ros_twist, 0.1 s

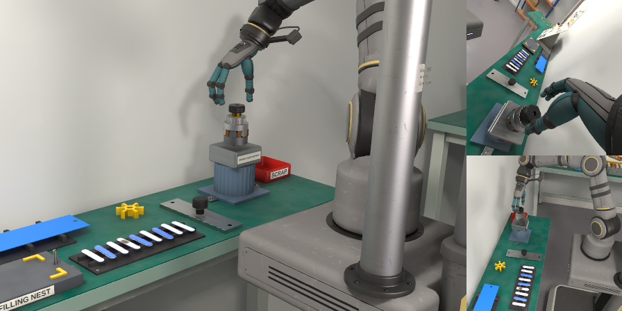R 469 -75 1006, 0 -1 -100, 20 98 -1, 58, tips 12 3 106, 20 72 105, 6 75 105. Base. Camera -483 821 1264, 70 -66 -28, -68 -73 3

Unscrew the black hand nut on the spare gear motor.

twist: {linear: {x: 0.008, y: -0.005, z: 0.003}, angular: {x: -0.06, y: -0.05, z: -1.92}}
gripper: {position: 0.050}
thumb: {thumb_x: 0.002, thumb_y: 0.010, thumb_z: 0.000}
index: {index_x: 0.000, index_y: -0.030, index_z: -0.001}
middle: {middle_x: 0.000, middle_y: 0.038, middle_z: 0.000}
cmd_vel: {linear: {x: 0.000, y: 0.000}, angular: {z: 0.00}}
